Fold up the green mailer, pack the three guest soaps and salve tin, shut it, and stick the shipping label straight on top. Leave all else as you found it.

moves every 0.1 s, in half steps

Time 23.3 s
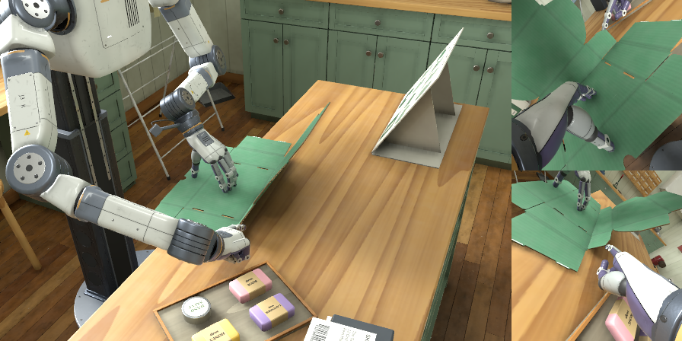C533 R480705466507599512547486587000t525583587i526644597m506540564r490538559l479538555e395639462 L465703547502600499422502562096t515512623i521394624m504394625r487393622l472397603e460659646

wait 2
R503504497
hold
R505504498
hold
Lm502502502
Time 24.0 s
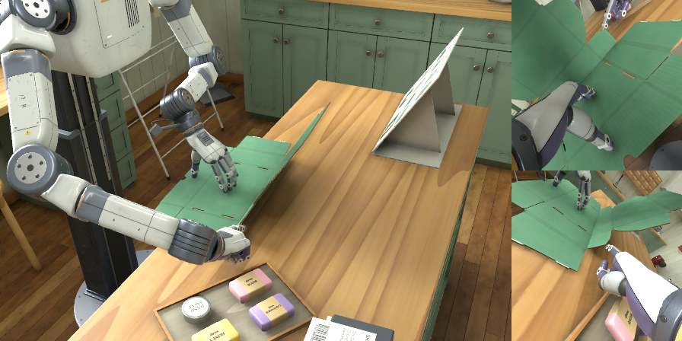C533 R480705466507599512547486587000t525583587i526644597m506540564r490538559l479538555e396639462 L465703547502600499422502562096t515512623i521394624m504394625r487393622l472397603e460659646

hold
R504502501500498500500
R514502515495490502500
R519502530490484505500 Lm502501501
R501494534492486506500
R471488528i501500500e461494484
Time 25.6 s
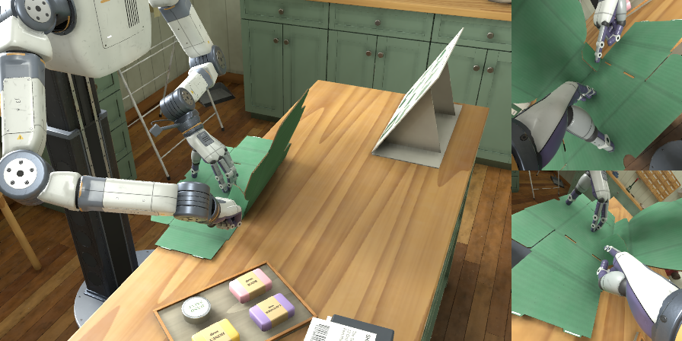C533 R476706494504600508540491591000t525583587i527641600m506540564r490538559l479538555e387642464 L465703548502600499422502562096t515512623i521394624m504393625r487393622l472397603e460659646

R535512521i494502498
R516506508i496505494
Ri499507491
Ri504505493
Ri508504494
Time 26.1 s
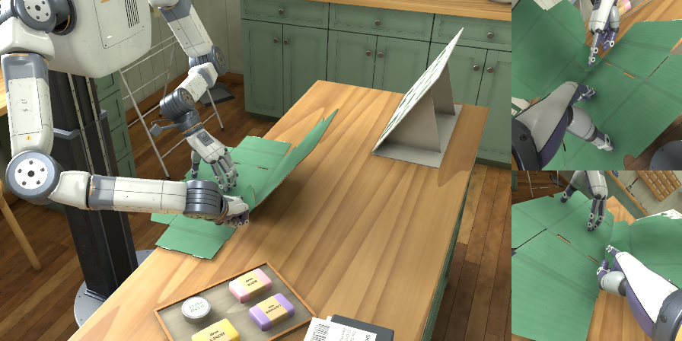C533 R478706496504600508540491591000t525583587i525646594m506540564r490538559l479538555e391644466 L465703548502600499422502562096t515512623i521394624m504394625r487393622l472397603e460659646

Ri510504493 Lm502502502
Ri509504493
Ri505504493
Ri497505493
Ri489504495
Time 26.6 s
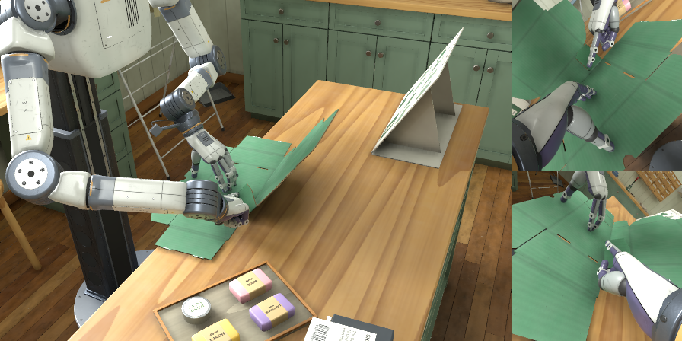C533 R478706496504600508540491591000t525583587i534649589m506540564r490538559l479538555e391644466 L465703548502600499422502562096t515512623i521394624m504394625r487393622l472397603e460659646

Ri487503496
R499502496i486499501
R481496481i490493509
R460492462i497490514 L499520502
R442492443500502500500i508488515 L499510502
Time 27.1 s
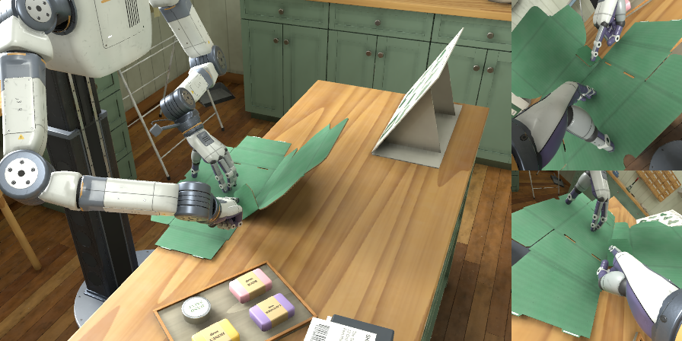C533 R473705492504600508540491591000t525583587i518644596m506540564r490538559l479538555e388642464 L465703548501600499422502562096t515512623i521394624m504394625r487393622l472397603e460659646

R434496434503504499500i512489512 L499498502
R427498431503508499500i508498502 L502486501507506509500
R418500443504512499500i502504495 L508476501504514506500
R402498488505520498500i499506493e394458481 L527478503501534503500m499501500
R386500534508528496500i499504496e372446488 L543488505499554502500m498499499
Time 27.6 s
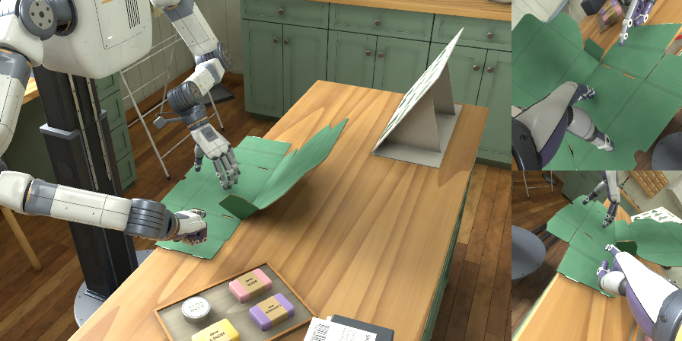C533 R453704482507599510550488586000t525583587i527642598m506540564r490538559l479538555e368635458 L467700548499600502432498573096t515512623i521394624m505395627r487393622l472397603e465657647

R379500565508532494500 L556496505498568499500m498498498
R384500569508532494500 L557498506498570499500
R396504577506528496500 L557502506496572501500e592420527
R406510585505526498500 L556506505496570501500e588416515
R414514592505524498500 L556508505496570501500
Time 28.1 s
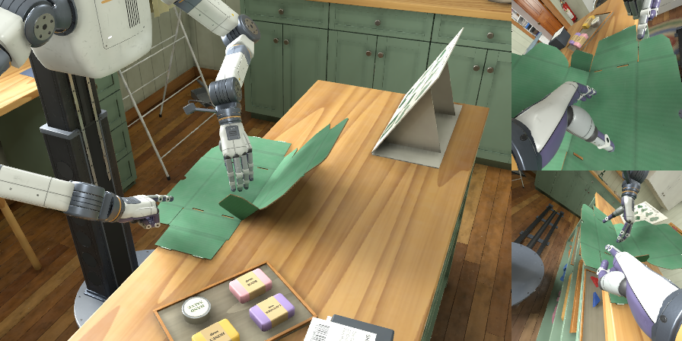C533 R430705498513598512567482572000t525583587i527643597m506540564r490538559l479538555e342620458 L479700549500600501478499598096t515512623i521394624m504393625r487393622l472397603e486639654

R416514598503524497500 L554506504496566499500
R433518604503520497500e441514553 L542504502496548499500
R453524608503514497500e428552593 L523502502497524501500
R470524589501510498500e435558598 L508502501499510502500
R486512546e467530556 L504500501500504500500
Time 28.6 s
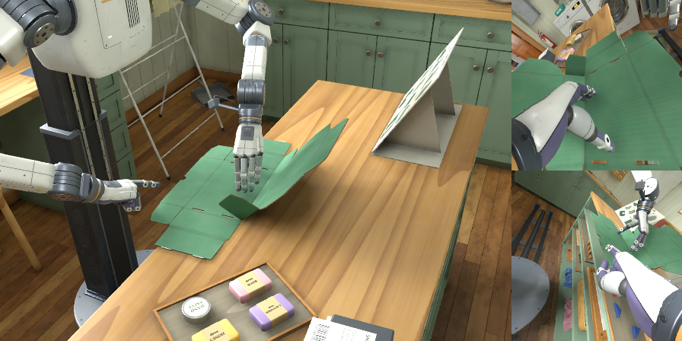C533 R415710524517598512577479560000t525583587i527643597m506540564r490538559l479538555e327624473 L487700550500600499512501599096t515512623i521394624m504393625r487393622l472397603e497627652

Re490508516
R501502496
hold
hold
R499500502 L497500501
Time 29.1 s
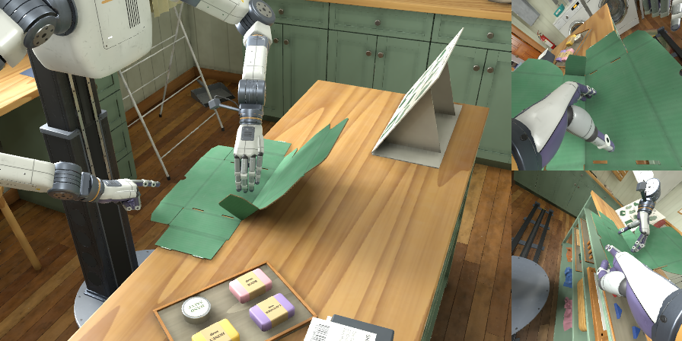C533 R415710524517598512577479560000t525583587i527643597m506540564r490538559l479538555e326625474 L488700549500600499513501599096t515512623i521394624m504393625r487393622l472397603e498627652

hold
R501514504503502499500 L498504499
R503538510503504497500 L498510499
R505560517504504495500 L498516499
R508566520504504495500 L498518499
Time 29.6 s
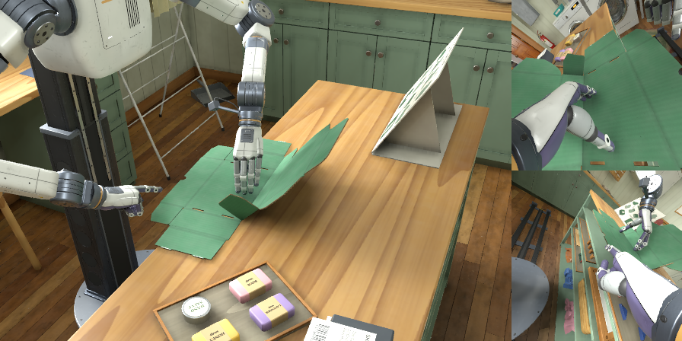C533 R415718526519597514578476558000t525583587i527643597m506540564r490538559l479538555e329628475 L487702549500600499513501599096t515512623i521394624m504393625r487393622l472397603e497628651

R521556514504506495500 L500520500
R541536504 L500522500
R553508500501504498500 L499526502
R549480499500504500500 L501528503m500499501
R535456498499506502500 L501530504t501497501
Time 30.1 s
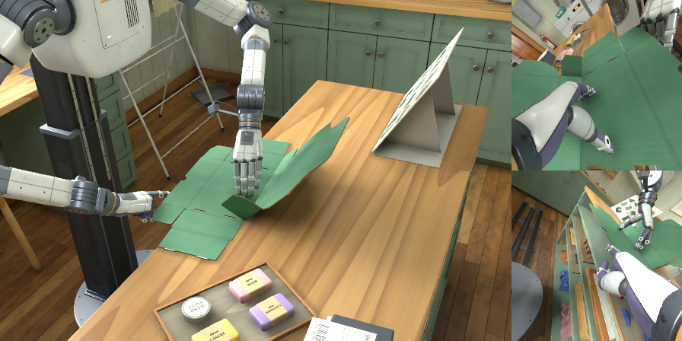C533 R424721528522596514580474555000t525583587i527643597m506540564r490538559l479538554e334636478 L487704548501600496512504599096t514515622i521394624m502394624r487393622l472397603e496629651

R525440494l499500501
R524432492499506504500i499501499l498500501e461500550 Lt501496502
R532428488497508508500i497503495l498500501 Lt501495502m503499502
R542430483493510513500i494505493 Lt501494502
R552436478488508521500i491505493 Lt501494502m503498502
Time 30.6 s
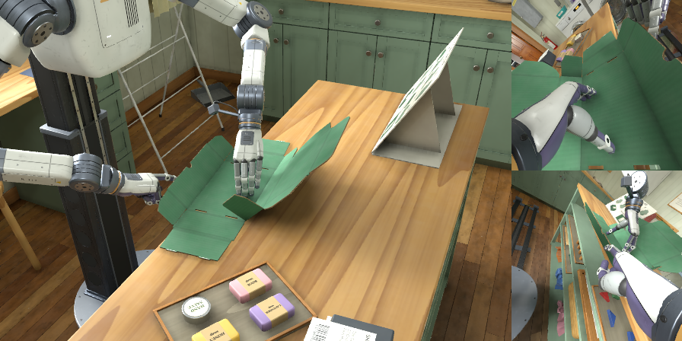C533 R430706526518598510583480552000t525583587i527642598m506540564r490537559l477538555e327638489 L488704548501600496512504599096t515515622i521394624m502394625r487393622l472397603e496629651

R560444475482512532500i490508489l502500500 Lt501494502m504498502
R567452473477516541500i491508488l502500499 Lt501493502
R573472473474522548500i493507491l502500499
R576500476475526553500i496501499 Lt501493502m504499501
R564514482480524544500i499496507 Lt501492502
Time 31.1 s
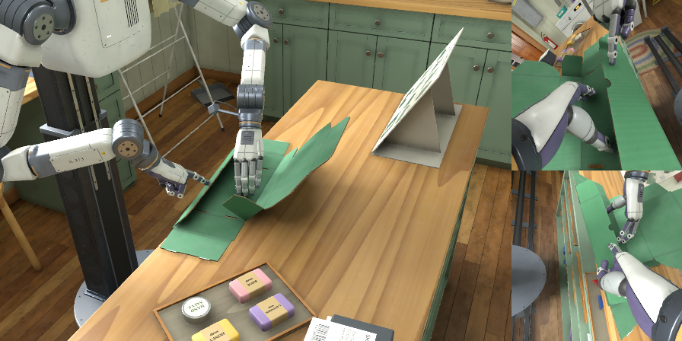C533 R443700521484598492589518541000t525584587i525648591m506540564r490537559l479538554e347657501 L488704549501600496512504599096t515514622i521394624m503393625r487393622l472397603e496629651

R538512488i503495507
R516512491i501493509 Lt500492503
R509516493496506511500i497494507
Ri493501499 Lt501491503
Ri489506493 Lm505500502
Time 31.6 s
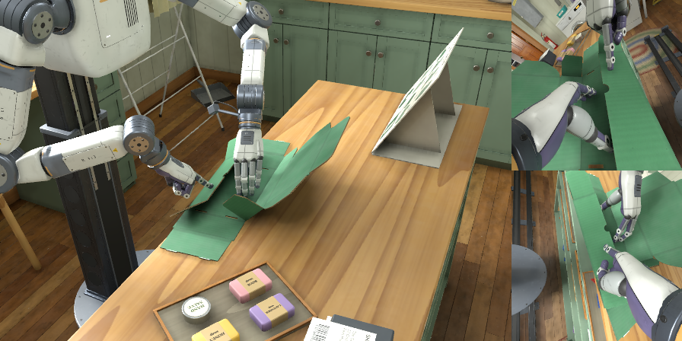C533 R445699521482598493590519539000t525584587i531643597m506540564r490537559l479538554e355660502 L488704549501600496511504599096t515514623i521394624m503393625r487393622l472397603e496629651

Ri487506492 Lt501490503
R507516492i487505492
R498508493497502503500i487505492 Lm505501501
R478496496505494485500i487504492 L496532505507504505500
R454496503513488469500i489504492
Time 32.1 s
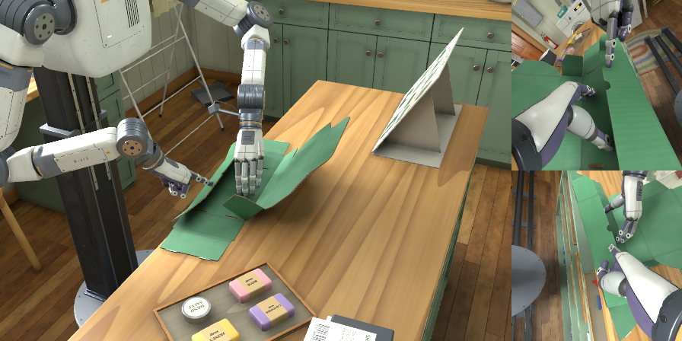C533 R443699521489599495589512543000t525584587i519649589m506540564r490537559l479538554e350658501 L488704549501600496511504599096t516513623i521394624m505393625r487393622l472397603e496629651

R435510511521484459500i497503494
R423522500520490462500i508504494e379406465 Lt499490503m503502501
R416524472514498473500i514504494 Lm503502501
R414516444507508486500i513498502 Lt499490503m503502501
R412510426503512497500i503494509 L494530506
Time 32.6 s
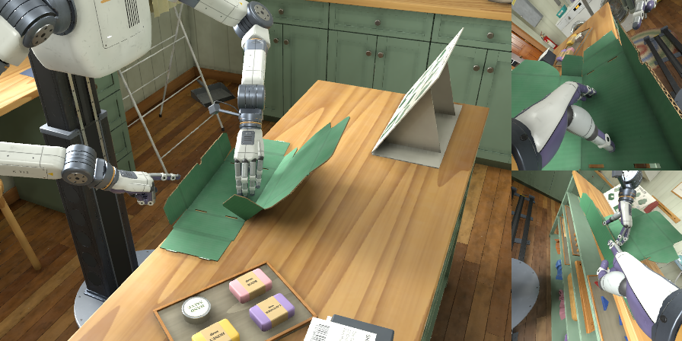C533 R426702518513599506587486547000t525584587i530652585m506540564r490537559l479538554e323635490 L488704548501600496511504599096t516513623i521394624m505393625r487393622l472397603e496629651

R432506435500510500500i497492511
R465504462 Lt499489503
R492502487499502502500i498497504 Lm503503502
Lt499489503
hold
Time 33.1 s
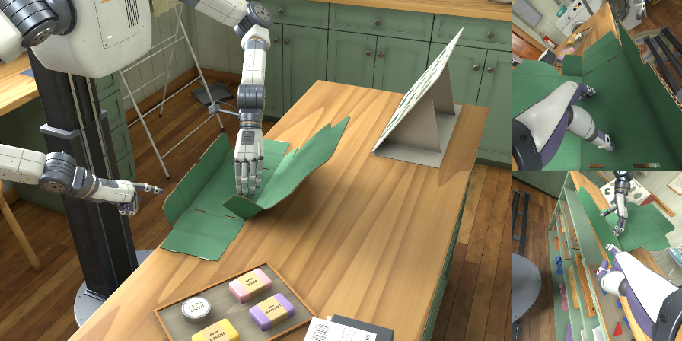C533 R417703510513599506589486543000t525584587i527644597m506540564r490537559l479538554e318623483 L488704549501600496512503599096t516513623i521394624m504392625r487393622l472397603e496629651

R503502492
R510502465499496504500e516494472 Lm503504502
R519504435495492507500
R535502425497488509500 Lt498489503
R546502438498484506500 Lm503505502
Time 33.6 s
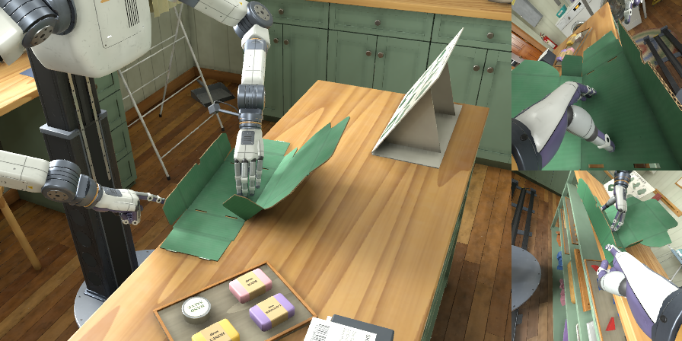C533 R420703501509600504588490547000t525584587i527643597m506540564r490537559l479538554e324621474 L488704549501600496512503599096t515513623i521394624m504393625r487393622l472397603e496629651

R555500452499482502500
R558500461499478502500 Lt498488503
R562502469499476502500i499500500
R562506475500474500500i498500499 Lm503505502
R564512482502472501500i497501499 Lt499488503
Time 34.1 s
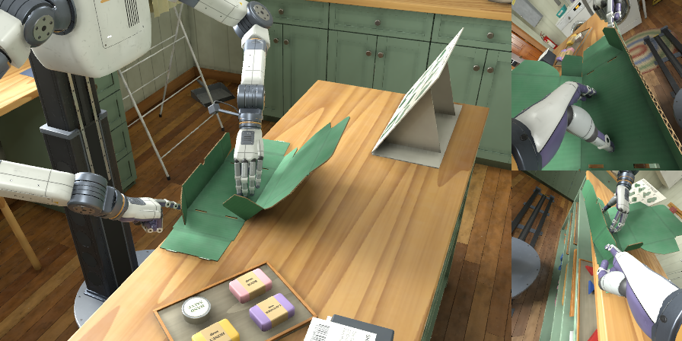C533 R434703492507600505576491565000t525584587i527643597m506540564r490537559l479538554e339625464 L488704549501600496511503599096t515513623i521394624m504393625r487393622l472397603e496629651

R566514488502470501500i496502498
R568516494500468500500 Lt499487503
R567516503500466500500 Lm503506502
R566516511500464500500i500500501
R562516518499464502500i502498502
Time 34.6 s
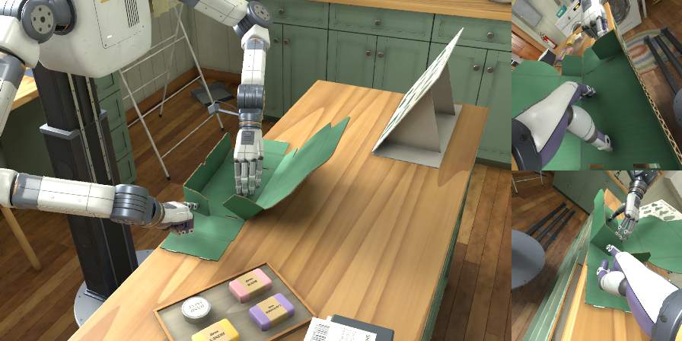C533 R448706492506600507557491582000t525584587i524645596m506540564r490537559l479538554e357638464 L488704548501600496512503599096t515513623i521394624m504393625r487393622l472397603e496629651

R547512534499472502500i505497503
R531508549499482502500i507504494
R511504559500490500500i506505494 Lt499486504
R498504559i503505494 Lm503506502
R495504538i499505493
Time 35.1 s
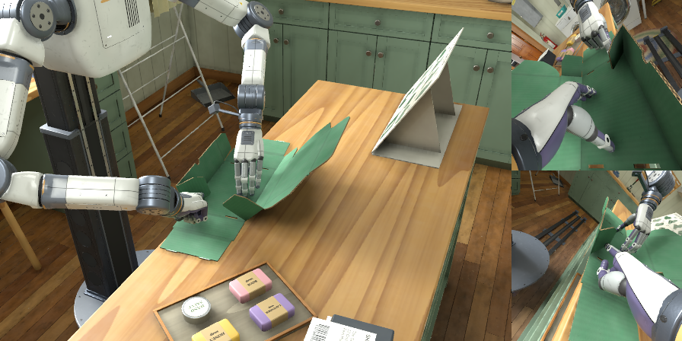C533 R454708503504600508544491589000t525584587i531645595m506540564r490537559l479538554e366644467 L488704548501600496512504599096t515513623i521394624m504393625r487393622l472397603e496629651

R498504516i495505493 Lt498486504
Ri492505493 Lm504507503
Ri492504492
hold
Ri501498503
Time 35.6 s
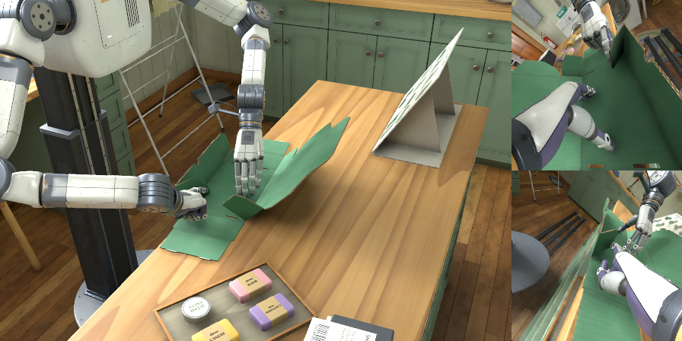C533 R454708506504600508544491589000t525584587i520651585m506540564r490537559l479538554e366645468 L488704549501600496511504599096t515512623i521394624m504393626r487393622l472397603e496629651

Ri508489514
Ri512490513 Lm503508502
Ri512489512
Ri510493507 Lt498486503
R501502498i504495506
